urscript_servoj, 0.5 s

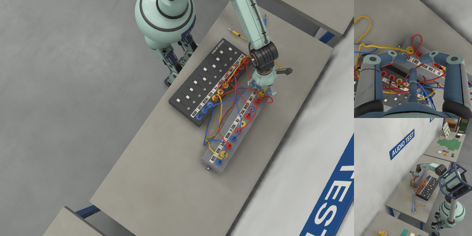R joints 21 21 93 18 41 57, 555 -176 1050, 35 3 -94, 2 -100 -2, 31, tips 0 -23 133, 21 12 133, -20 12 133. Torso joints 277. Base. Camera 433 -694 2143, -11 17 -98, 84 54 0
servoj([0.3744, 0.3666, 1.6294, 0.3078, 0.7124, 0.9928])
rq_move(200)
set_thumb([0.000, -0.023, 0.133])
set_index([0.021, 0.012, 0.133])
set_middle([-0.020, 0.012, 0.133])
set_torso([0.277])
set_base([0.000, 0.000, 0.0000])

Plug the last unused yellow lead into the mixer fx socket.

servoj([0.2863, 0.1892, 1.7888, 0.2226, 0.7891, 1.2161])
rq_move(199)
set_index([0.020, 0.012, 0.132])
